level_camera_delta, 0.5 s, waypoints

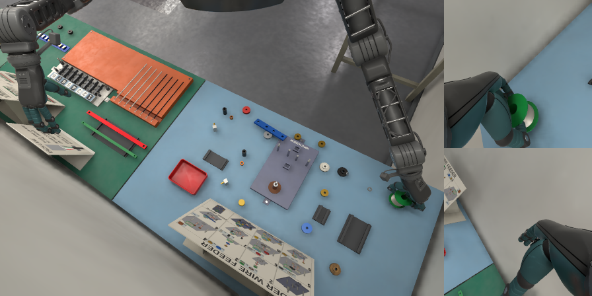R -507 563 379, 0 100 0, -6 0 -100, 96, tips 15 -12 123, 21 106 124, 4 106 125, -13 107 122. L 534 941 196, 0 100 -1, -67 1 74, 22, tips 17 -21 107, 17 -73 107, 6 -44 69, -10 -41 61. Base. Camera 974, -9 91 40, 100 10 0

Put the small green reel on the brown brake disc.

R500500500 L389459514500500500485t500489496i501511497m500500495r500499495 B500500500
